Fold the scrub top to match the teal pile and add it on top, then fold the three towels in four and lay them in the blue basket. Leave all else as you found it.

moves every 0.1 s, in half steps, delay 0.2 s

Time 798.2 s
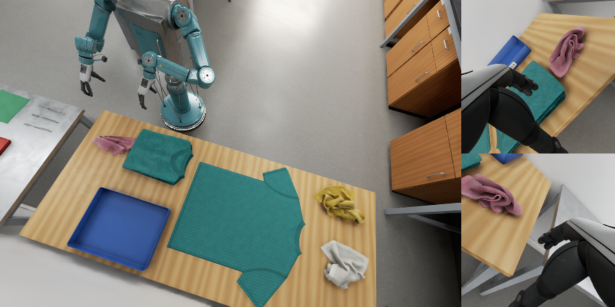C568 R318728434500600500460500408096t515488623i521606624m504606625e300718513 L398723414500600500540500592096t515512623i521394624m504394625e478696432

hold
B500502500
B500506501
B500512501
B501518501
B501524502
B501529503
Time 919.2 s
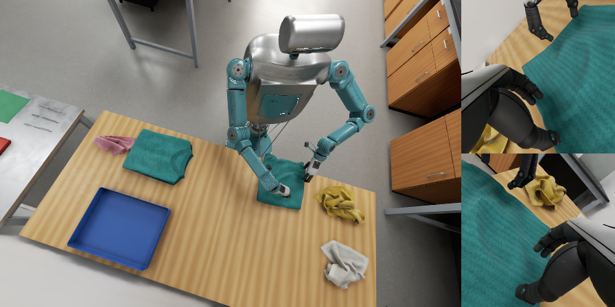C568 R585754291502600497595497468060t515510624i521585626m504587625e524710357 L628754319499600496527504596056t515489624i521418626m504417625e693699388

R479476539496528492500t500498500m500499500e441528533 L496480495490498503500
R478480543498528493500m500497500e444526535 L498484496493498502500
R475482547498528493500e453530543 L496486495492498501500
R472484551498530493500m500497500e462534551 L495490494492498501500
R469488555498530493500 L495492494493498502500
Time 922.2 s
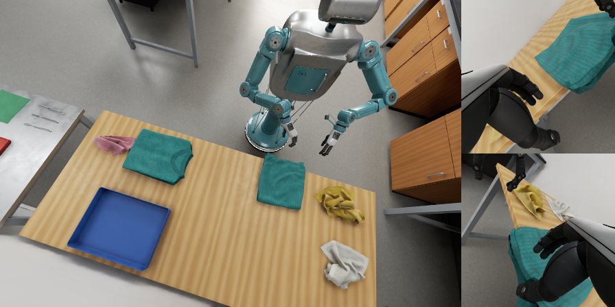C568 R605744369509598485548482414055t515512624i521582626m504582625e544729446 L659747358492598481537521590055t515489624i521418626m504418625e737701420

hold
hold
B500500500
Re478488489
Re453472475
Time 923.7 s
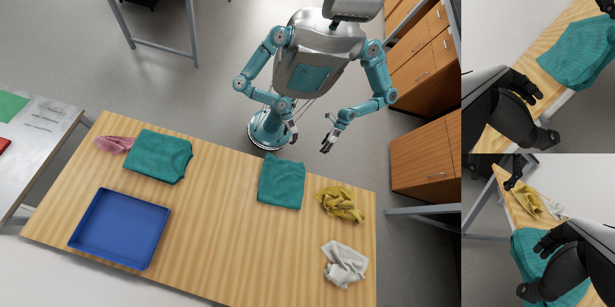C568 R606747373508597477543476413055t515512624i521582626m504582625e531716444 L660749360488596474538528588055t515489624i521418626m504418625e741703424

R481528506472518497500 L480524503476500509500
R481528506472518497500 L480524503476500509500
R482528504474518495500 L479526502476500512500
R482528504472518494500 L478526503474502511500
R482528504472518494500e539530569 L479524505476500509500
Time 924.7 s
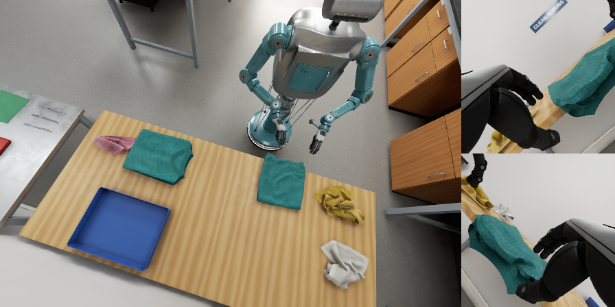C568 R596761374501573431511432428055t515512624i521582626m504582625e544732479 L648761360472572437529569566055t515488624i521418626m504418625e729725445

R483528502472518497500 L477526501477500511500
R485528504472518497500 L477524501476500509500
R486524502474516495500 L479522502476502509500
R489518502481512496500 L484516501481502508500
R493512502487508498500 L490510500488500506500
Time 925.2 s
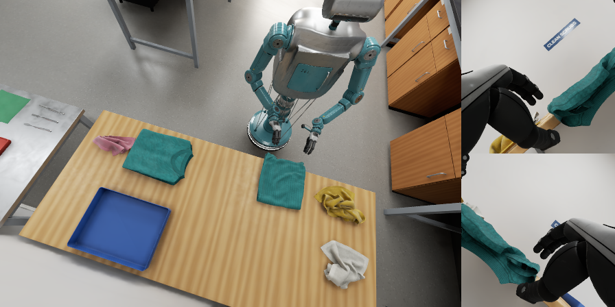C568 R591768375491554416497416446055t515512624i521582626m504582625e554735482 L642768360466554423522584549055t515488624i521418626m504418625e718731447

L494504501
R498502499498502499500
hold
hold
R498502496t500495500i500504500m500505500 L499504494t500505500i500495500m500496500
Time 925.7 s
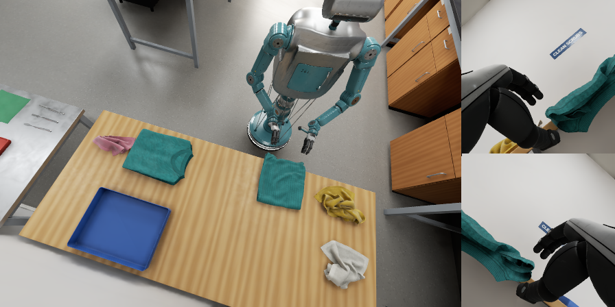C568 R589770375488547412493412454055t515512624i521582626m504582625e556736479 L640769360464547419519588543055t515488624i521418626m504418625e713732444

R496504492497500500500t500489500i500510500m500510500 L497506490497500500500t500510500i500490500m500490500
R495508486494500501500t500484500i500515500m500515500 L495508486493500502500t500515500i500485500m500485500
R495510484493500502500t500484500i500516500m500516500 L495512484495500504500t501513501i500484500m500484500
R493510482493500502500t500489500 L492512481495500504500t500512500
R493508480493500500500 L492512481493500502500
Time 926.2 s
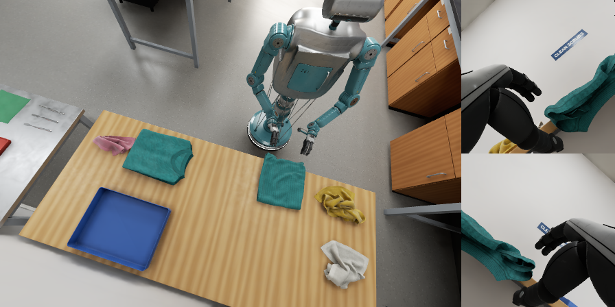C568 R588771372487544411493410456079t515500625i521594626m504594626e557736476 L639771358464544418518590540078t515500625i521406626m504406626e710732442

R493508480493500500500 L493510480493500502500
R493508480492500501500 L493508480493500502500
R493506480492500501500t500499500 L493508480493500502500
R493504480494500501500 L493506480493500502500
R494504478497500500500 L493504480496500502500
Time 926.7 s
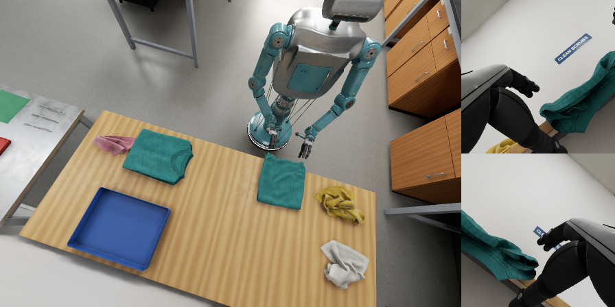C568 R586773367487537408495407463095t515492624i521602625m504602626e559736468 L637773353462538415516593534095t515508624i521399626m504398626e701731436

R494502478497500500500 L492502477499500502500
R494500478 L492502477499500502500
R494500478 L491500478
R494500478 L491500478
R495500476 L493502480
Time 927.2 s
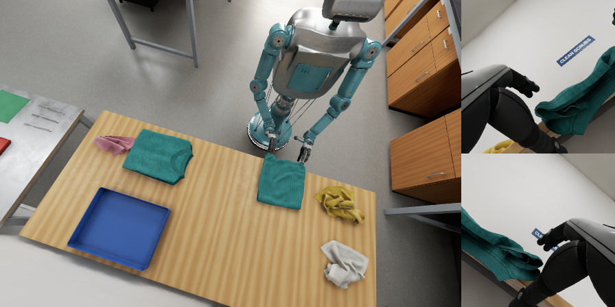C568 R585773361487534407495406466096t515491624i521602625m504602626e562735462 L635774347461534414514594531095t515509624i521399626m504398626e691730431

R494500478 L491502478
R494500478 L493502480
R494500478 L494498488e465486487
R494500478 L498498493
R498500486
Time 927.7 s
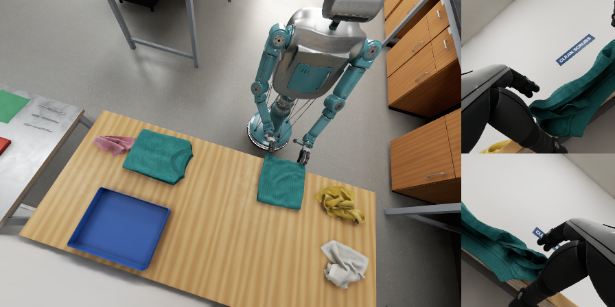C568 R583773355487534407495406466096t515491624i521602625m504602626e563734456 L633774341461534414514594531095t515509624i521399626m504398626e678725426

hold
hold
hold
L500500500e517504498
Le542510494
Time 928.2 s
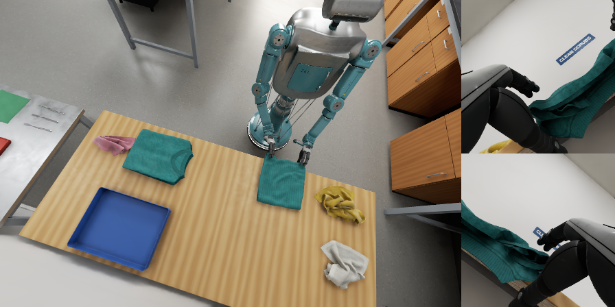C568 R582773352487534407495406466096t515491624i521602625m504602626e564733453 L633774341461534414514594531095t515509624i521399626m504398626e676725425

Re493514510 Le559516491
R500498500e486522515 Le563522492
Re480528517 L500498500e565528493
R500498500e477534518 Le562532494
Re477538518 Le558534493
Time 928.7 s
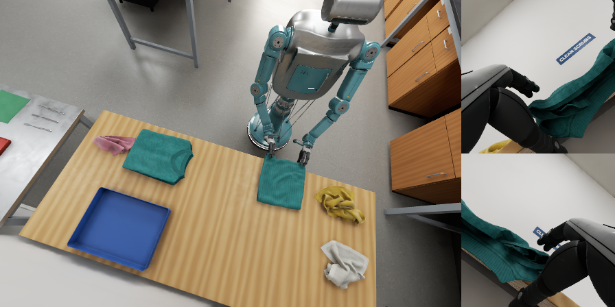C568 R582773352487535407495406466096t515491624i521602625m504602626e562736455 L633774341462535414514594532095t515509624i521399626m504398626e686728424

Re478542519 Le553536492
Re478544519 Le550538493
Re480544517 Le545538493
Re482542514 Le539536494
Re486540512 Le534536495
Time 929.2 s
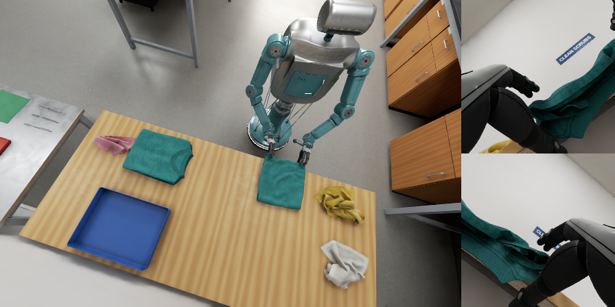C568 R582773353487535407495406466096t515491624i521602625m504602626e556746460 L633774341462535414514594532095t515509624i521399626m504398626e702737422

Re489538512 Le528534496
Re491532508 L500502500e524530495
R500500500e494526505 Le518524496
R500502500e495520504 Le512518497
R499502502e498514503 L500502500
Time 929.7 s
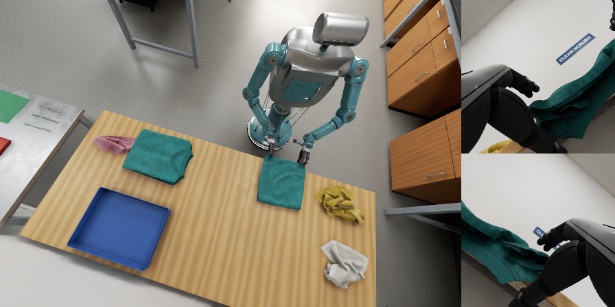C568 R582773352487535407495406466096t515491624i521602625m504602626e553757464 L633774341462535414514594532095t515509624i521399626m504398626e710747421

Re499508502
hold
hold
R501502496 L499500494
R499502492 L497500488
R498500486 L494500481
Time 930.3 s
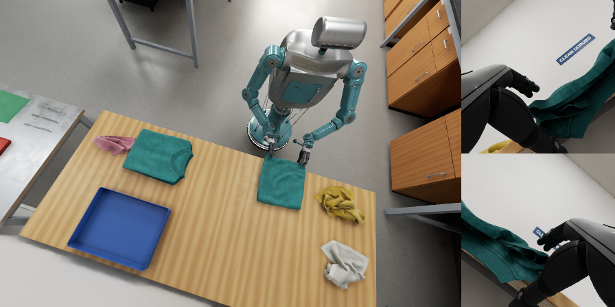C568 R582773353487534407495406466096t515491624i521602625m504602626e552760465 L633774341461534414514594531095t515509624i521399626m504398626e712750420

R498500483 L493500480
R498500486 L493500480
R499500492 L495500484
L498502493501500498500
hold
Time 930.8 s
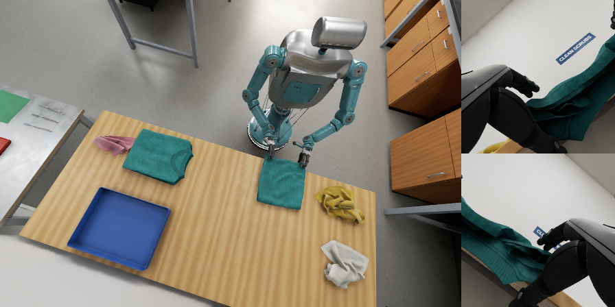C568 R582773349487534407495406466096t515491624i521602625m504602626e552760462 L631774336461534414514594531095t515509624i521399626m504398626e709749418

R500500500499500502500
hold
R498502499500500500500
Rt500503501i500497500m500498500 Lt500495501m500502500
R500500500t500505501i500495500m500496500 Lt500493501i500502500m500504500
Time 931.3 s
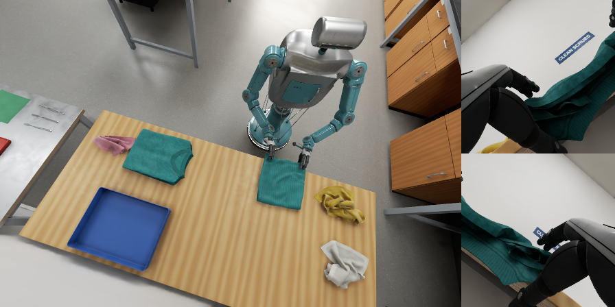C568 R582773349487534407495406466096t515491624i521602625m504602626e552760461 L631774335462535414514594532095t515509624i521399626m504398626e709749417

Rt500505500m500496500 Li500502500m500505500
Ri500496500m500496500 Lt500496500m500505500
Rt500502499i500496500m500496500 Lt500497500i500498499m500505500
Rt500504500i500496500m500495500 Lt500497500i500496498m500505500
Rt500505500i500496500m500495500 Lt500497500i500491498m500505500
Rt500506500i500496500m500495500 Lt500497500m500505500
